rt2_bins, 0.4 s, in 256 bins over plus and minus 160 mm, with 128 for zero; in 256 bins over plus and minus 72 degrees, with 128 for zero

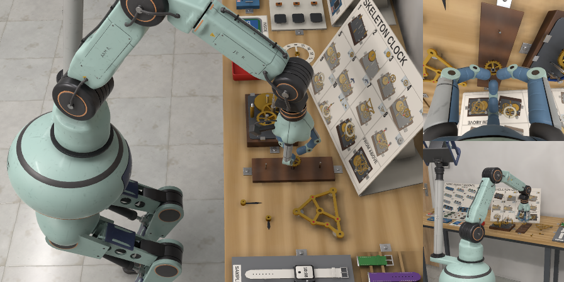R 472 -171 63, 6 2 -100, 37 93 4, 13, tips 0 -15 132, 13 7 132, -13 7 132. Base. Camera 302 -1231 1315, -2 66 -75, 100 -2 -4

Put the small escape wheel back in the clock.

0 128 128 114 128 128 128 231 128 128 128 128 128 128 128 128 128 128 128 128
